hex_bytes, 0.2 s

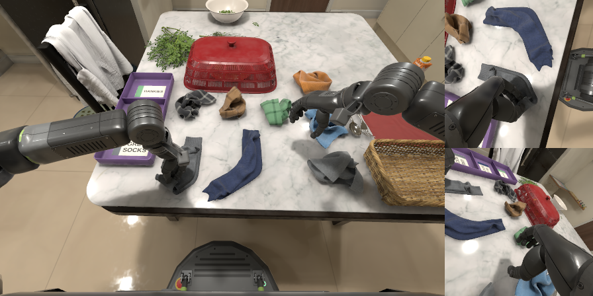R 231 429 356, 0 100 0, -57 0 82, 57, tips 15 11 124, 21 82 125, 4 83 125, -13 83 122, -27 85 109. L -151 521 235, -35 84 -41, -56 -54 -63, 0, tips 17 -42 123, 22 -58 126, 4 -57 125, -12 -51 121, -28 -53 110. Base. Head 0 52. Camera 562, 0 84 55, 100 0 0

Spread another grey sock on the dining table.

7F98018048008008006A58008008008008008008008008008008008008008008008087D77D4703850796FFF800800800800800800800800800800800800800800800800800800800800
